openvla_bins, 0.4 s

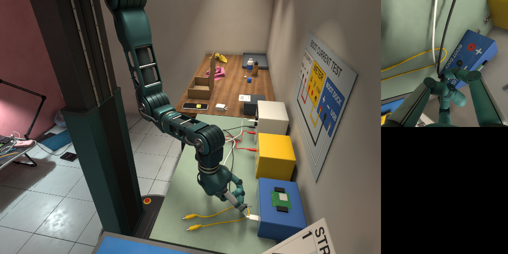R 146 230 699, 65 71 27, 73 -46 -51, 19, tips 0 28 103, 7 4 146, -14 8 150. Base. Camera 629, -2 -84 -54

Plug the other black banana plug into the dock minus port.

145 129 145 127 123 128 7 128 128 128 128 128 128 128 128 128 128 128 128
